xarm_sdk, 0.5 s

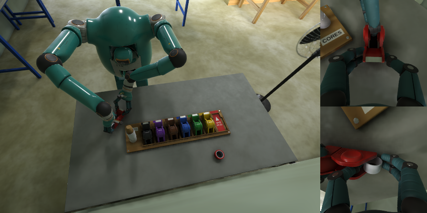R 516 -135 28, -7 -8 -99, 90 -44 -3, 40, tips 0 -32 145, 12 25 146, -12 26 146. L 429 -76 41, 53 -42 -74, -63 -78 0, 38, tips 0 28 145, 12 -28 146, -12 -27 146. Base. Camera 909 72 879, -49 11 -87, 18 98 3
right.set_servo_cartesian([515.9, -134.7, 27.5, -178.5, 5.6, 64.1])
right.set_gripper_position(269)
right.move_thumb(0.0, -31.5, 144.9)
right.move_index(11.5, 25.2, 145.9)
right.move_middle(-11.5, 25.8, 145.7)
left.set_servo_cartesian([429.0, -76.1, 41.2, -179.8, -42.6, -39.1])
left.set_gripper_position(259)
left.move_thumb(0.0, 28.1, 144.7)
left.move_index(11.5, -27.6, 146.1)
left.move_middle(-11.5, -27.2, 146.2)
base.move(0.0, 0.0, 0.0)

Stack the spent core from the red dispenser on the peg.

right.set_servo_cartesian([527.7, -142.3, 72.3, -178.6, 5.6, 64.1])
right.set_gripper_position(118)
right.move_thumb(0.0, -21.5, 143.4)
right.move_index(11.5, 17.2, 144.7)
right.move_middle(-11.5, 15.7, 143.8)
left.set_servo_cartesian([427.9, -75.6, 39.6, -180.2, -42.3, -38.7])
left.set_gripper_position(160)
left.move_thumb(0.0, 4.1, 136.6)
left.move_index(11.5, -7.8, 140.3)
left.move_middle(-11.5, -7.3, 140.3)
base.move(0.1, -0.2, 0.0)
